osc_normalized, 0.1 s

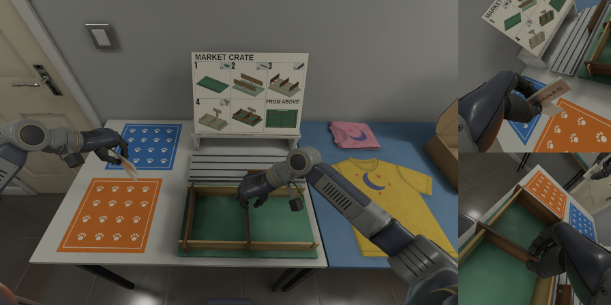R 422 -68 103, -1 0 -100, 1 100 0, 13, tips 15 32 124, 21 60 125, 4 60 125, -13 61 122, -27 63 109. L 513 327 219, 7 -5 -100, -81 58 -9, 1, tips 15 -38 124, 24 -54 126, 6 -55 126, -10 -43 56, -22 -42 51. Base. Head 0 50. Camera 111 2 728, 64 0 -77, 0 -100 0

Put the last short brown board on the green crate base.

[0.069, -0.056, 0.010, 0.011, -0.010, -0.197, 0.73, 0.000, 0.000, 0.000, 0.000, 0.000, 0.000, 0.000, 0.000, 0.000, 0.000, 0.000, 0.000, 0.000, 0.000, 0.000, 0.000, 0.000, 0.000, 0.000, 0.000, 0.000, 1.00, 0.000, 0.000, 0.000, 0.000, 0.000, 0.000, 0.000, 0.000, 0.000, 0.000, 0.000, 0.000, 0.000, 0.000, 0.000, 0.000, 0.000, 0.000, 0.000, 0.000]
